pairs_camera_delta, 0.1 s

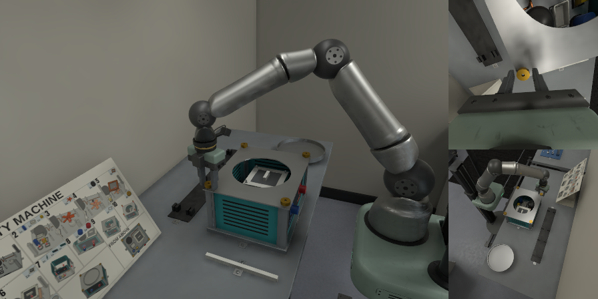R -48 104 880, 5 89 45, 77 25 -58, 38. Base. Camera 671, -5 -89 -44

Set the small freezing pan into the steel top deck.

position x=+0 y=-2 z=-1 rotation rx=+0.0 ry=+0.1 rz=+0.0 grip=+1 | base forward=+0 left=+0 turn_left=+0.0
